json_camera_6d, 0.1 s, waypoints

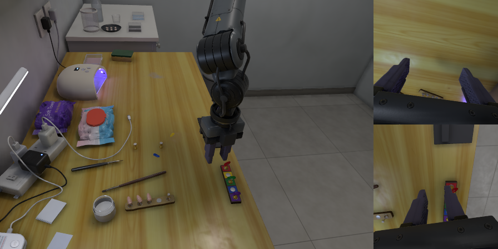R 79 83 675, -7 77 63, 95 -14 28, 33. L 41 300 310, -19 78 60, 16 63 -76, 94. Base. Camera 540, 7 -77 -63
{"right": {"position": [0.079, 0.083, 0.675], "rotation": [-0.306, -0.619, 0.723, 0.949, -0.144, 0.279], "gripper": 0.033}, "left": {"position": [0.041, 0.300, 0.310], "rotation": [0.970, 0.048, 0.238, 0.156, 0.629, -0.761], "gripper": 0.094}, "base": [0.000, 0.000, 0.000]}

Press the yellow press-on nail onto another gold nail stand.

{"right": {"position": [0.046, 0.058, 0.703], "rotation": [-0.497, -0.576, 0.649, 0.865, -0.269, 0.424], "gripper": 0.033}, "left": {"position": [0.041, 0.300, 0.310], "rotation": [0.970, 0.048, 0.237, 0.156, 0.629, -0.762], "gripper": 0.094}, "base": [0.000, 0.000, 0.000]}
